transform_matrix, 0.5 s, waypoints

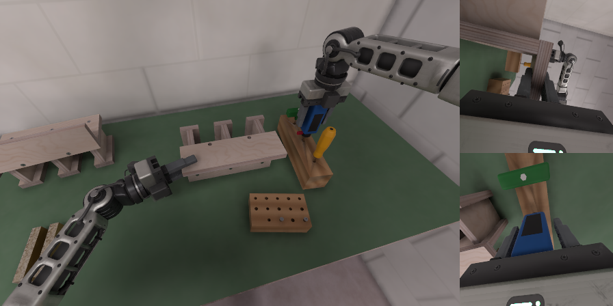R 564 -237 154, -1 0 -100, 17 -98 0, 64. L 415 98 139, 52 -86 0, -1 0 100, 18. Base. Head 0 50. Camera 117 0 536, 64 1 -77, 1 -100 0
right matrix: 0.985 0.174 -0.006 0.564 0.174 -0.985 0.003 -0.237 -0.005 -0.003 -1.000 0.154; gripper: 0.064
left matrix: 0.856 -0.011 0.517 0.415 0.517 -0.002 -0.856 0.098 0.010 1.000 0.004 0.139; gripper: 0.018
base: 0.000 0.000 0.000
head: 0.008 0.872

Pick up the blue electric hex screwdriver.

right matrix: 0.985 0.174 -0.006 0.564 0.174 -0.985 0.003 -0.237 -0.005 -0.004 -1.000 0.154; gripper: 0.032
left matrix: 0.856 -0.006 0.517 0.415 0.517 0.009 -0.856 0.098 0.000 1.000 0.011 0.138; gripper: 0.000
head: 0.010 0.872
